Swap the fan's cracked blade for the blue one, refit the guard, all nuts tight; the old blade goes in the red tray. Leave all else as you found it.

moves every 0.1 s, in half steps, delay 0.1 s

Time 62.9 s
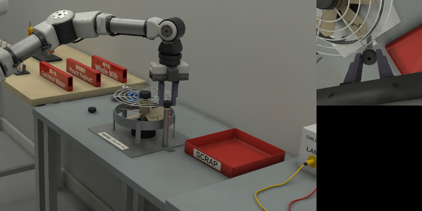C519 R511633631500600500589500546028e427583662

R500498500500436500509
R501498502500476500500
hold
hold
hold
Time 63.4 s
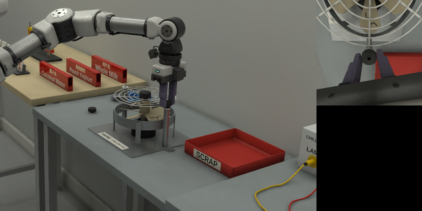C519 R511632631500600500564500577037e427581661

hold
hold
R499500498500546500500
R499500498500592500500
R500502500500608500500
R500502500500608500500
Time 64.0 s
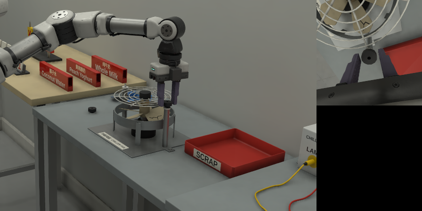C519 R511632631500600500594500533037e427584662

R500500500500610500500
R500500500500610500500
R500500500500610500500
R500502500500610500500
R500500500500608500500
